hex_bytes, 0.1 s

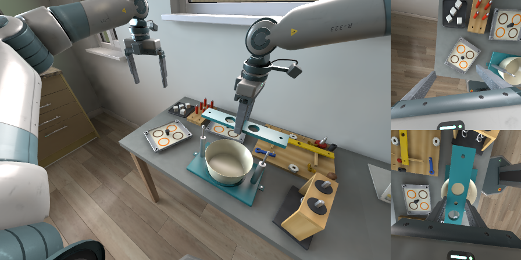R 159 312 384, 1 100 0, -56 1 -83, 56. L -199 261 621, 0 100 0, 96 0 -28, 128. Base. Head 16 41. Camera 572, 0 66 75, 100 0 0

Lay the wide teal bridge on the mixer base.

7E082188A7FC7FE7EAAAD800800800800800800000800800800800800
